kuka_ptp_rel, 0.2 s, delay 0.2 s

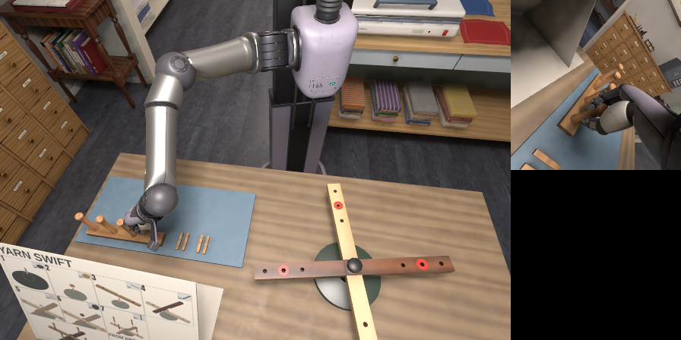R joints 124 60 26 71 -99 -77 114, 461 -544 83, 0 0 -100, -29 -96 0, 9, tips 13 27 105, 20 49 105, 5 47 106, -9 34 54. Torso joints 775. Base. Camera 771 -258 756, -56 3 -83, 11 99 -5

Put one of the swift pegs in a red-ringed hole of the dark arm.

PTP_REL {A1 2.64, A2 0.30, A3 -0.30, A4 0.51, A5 -0.14, A6 -1.84, A7 -1.10}
GRIP(5.0)
